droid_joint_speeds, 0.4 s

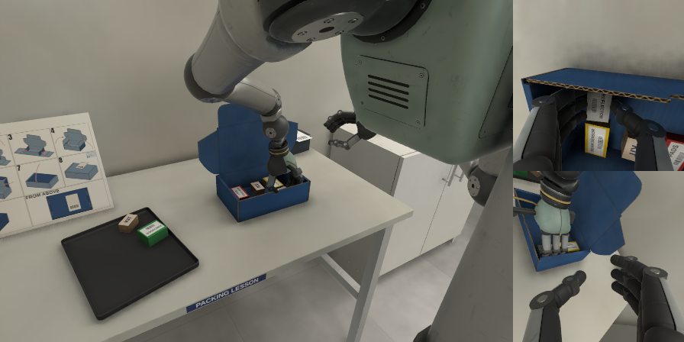R joints -9 0 34 116 -78 -29 67, 503 -228 205, 73 50 -47, 67 -40 62, 37, tips 0 -28 145, 23 26 147, 0 26 147, -23 27 146. L joints 64 3 -100 60 -57 -9 52, 515 -67 31, -1 -21 -98, 2 98 -21, 31, tips 0 25 145, 23 -23 147, 0 -23 147, -23 -23 146. Torso joints 868. Base. Camera -189 439 577, 76 -43 -48, -48 -88 2

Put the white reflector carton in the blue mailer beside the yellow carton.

[0.00, 0.00, 0.00, 0.00, 0.00, 0.00, 0.00, 0.71, 0.000, 0.000, 0.000, 0.000, 0.000, 0.000, 0.000, 0.000, 0.000, 0.000, 0.000, 0.000, 0.00, -0.02, -0.01, -0.02, 0.00, -0.01, 0.00, 0.73, 0.000, 0.019, 0.004, 0.000, -0.015, 0.003, 0.000, -0.015, 0.003, 0.000, -0.011, 0.001, 0.000, 0.000, 0.000, 0.000]
